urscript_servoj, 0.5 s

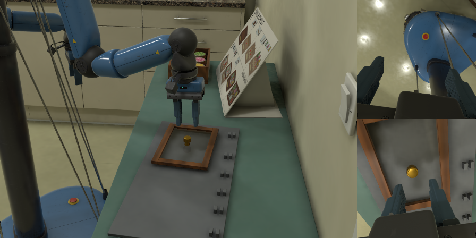R joints 52 6 110 0 -111 -106, 326 -527 952, 5 -7 -100, 81 -59 8, 38. L joints 0 -44 124 0 -81 0, 165 216 827, 0 0 -100, 0 -100 0, 94. Torso joints 762. Base. Camera -151 -1547 1542, 36 81 -46, 92 -40 1
servoj([0.8991, 0.1107, 1.9123, -0.0079, -1.9407, -1.8435]) # right
rq_move(153) # right
servoj([0.0013, -0.7596, 2.1720, 0.0005, -1.4125, -0.0024]) # left
rq_move(0) # left
set_torso([0.762])
set_base([0.000, 0.000, 0.0000])

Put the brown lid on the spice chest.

servoj([0.8852, 0.1198, 1.7594, -0.0041, -1.8789, -1.8376]) # right
servoj([0.0034, -0.7604, 2.1723, 0.0008, -1.4116, -0.0044]) # left
set_base([0.000, 0.000, 0.0001])
